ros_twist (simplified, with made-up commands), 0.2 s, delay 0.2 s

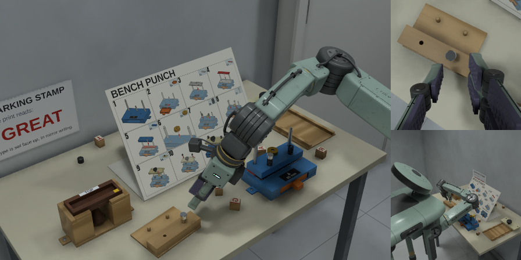R 680 317 913, 44 15 -89, 32 -95 0, 30. Base. Camera 171 993 1657, 50 -66 -55, -80 -60 -1

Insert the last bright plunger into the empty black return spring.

twist: {linear: {x: 0.002, y: 0.002, z: -0.002}, angular: {x: 0.00, y: 0.00, z: 0.00}}
gripper: {position: 0.030}
cmd_vel: {linear: {x: 0.000, y: 0.000}, angular: {z: 0.00}}
